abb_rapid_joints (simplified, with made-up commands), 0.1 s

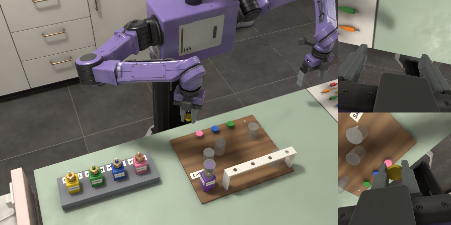R joints 104 57 92 112 -35 -123 139, 454 -213 1026, 1 1 -100, -63 -77 -1, 25. L joints 153 69 31 117 -41 -101 67, 432 339 981, 0 0 -100, 0 -100 0, 94. Torso joints 710. Base. Camera 1214 -629 1971, -62 28 -73, 41 91 0
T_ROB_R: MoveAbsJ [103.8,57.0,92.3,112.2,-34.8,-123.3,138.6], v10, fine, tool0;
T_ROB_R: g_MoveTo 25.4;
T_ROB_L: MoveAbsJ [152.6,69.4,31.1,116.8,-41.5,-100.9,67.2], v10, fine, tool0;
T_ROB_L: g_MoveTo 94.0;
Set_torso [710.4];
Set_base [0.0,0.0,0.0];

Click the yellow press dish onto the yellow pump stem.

T_ROB_R: MoveAbsJ [103.4,67.1,93.1,110.7,-33.8,-128.2,131.9], v500, fine, tool0;
T_ROB_R: g_MoveTo 0.4;
T_ROB_L: MoveAbsJ [152.6,69.4,31.1,116.9,-41.6,-100.8,67.2], v10, fine, tool0;
